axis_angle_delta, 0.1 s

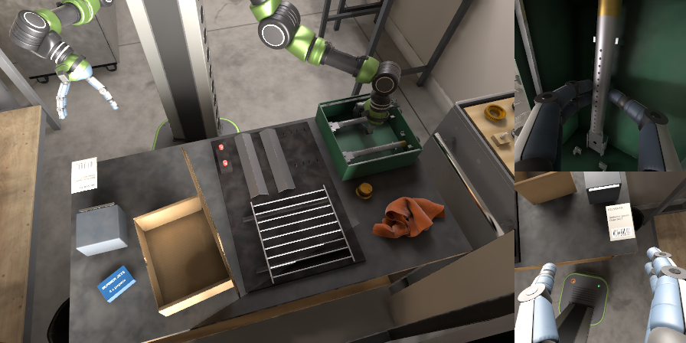R 373 -142 219, 48 13 -87, 26 -97 0, 126, tips 0 -75 146, 12 74 147, -12 74 147. L 235 715 49, -42 -13 -90, 86 27 -44, 22, tips 0 20 144, 12 -18 146, -12 -18 146. Base. Camera 1009 386 982, -50 -2 -86, -5 100 0

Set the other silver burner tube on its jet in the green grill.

left position: 0.0 0.0 0.0; gripper: 3.5; thumb: 0.0 0.7 0.1; index: 0.0 -0.7 0.0; middle: 0.0 -0.7 0.0
base: 0.0 0.0 0.0
